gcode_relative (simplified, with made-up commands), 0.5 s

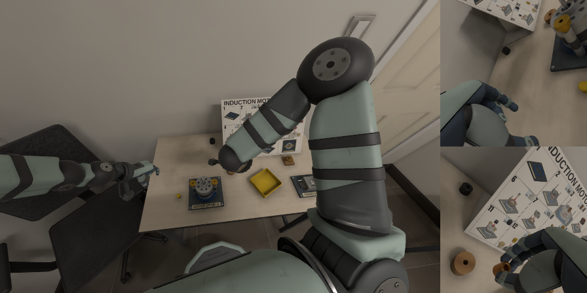R 426 -180 138, 5 -2 -100, 84 -54 5, 8, tips 13 27 104, 20 49 106, 5 47 105, -8 36 47. L 463 164 111, 0 1 -100, -67 74 1, 26, tips 13 -13 104, 13 -66 105, 5 -36 62, -8 -34 55. Base. Head -16 51. Camera 128 -21 646, 61 -18 -78, -28 -96 0

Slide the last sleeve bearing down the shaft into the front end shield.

T1 G91 G1 X-18.5 Y98.5 Z25.9 A0.4 B-0.3 C18.7 S0.0
T2 G91 G1 X0.0 Y0.0 Z0.0 A0.0 B0.0 C0.0 S25.7
